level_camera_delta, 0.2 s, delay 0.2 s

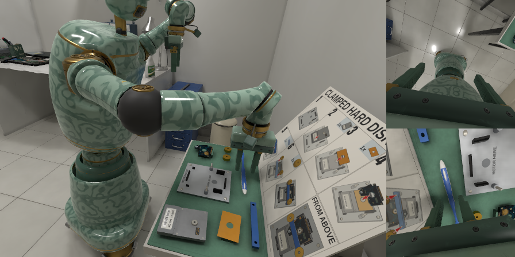R 180 367 472, 0 100 0, -98 0 17, 34. L -63 170 878, 0 100 0, -5 0 -100, 110. Base. Camera 397, 3 47 88, 100 -7 0

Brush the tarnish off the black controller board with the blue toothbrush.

R500517500500500500500 L500500500 B500500500
